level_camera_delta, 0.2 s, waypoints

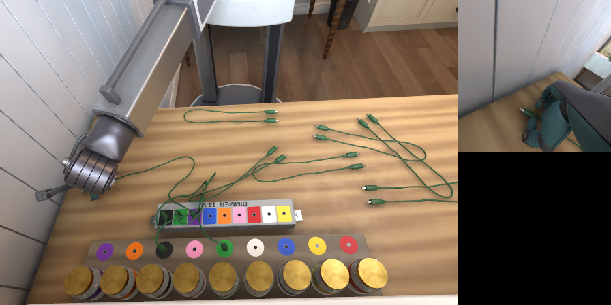R -378 573 290, -26 96 -13, -44 0 90, 7, tips 18 29 104, 18 66 105, 6 36 86, -8 31 78, -18 32 70. Base. Camera 582, -4 83 56, 100 5 0

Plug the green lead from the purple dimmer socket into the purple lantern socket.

R497515500500500500501t500500500i500500500m500500500r500500500l500500501 B500500500
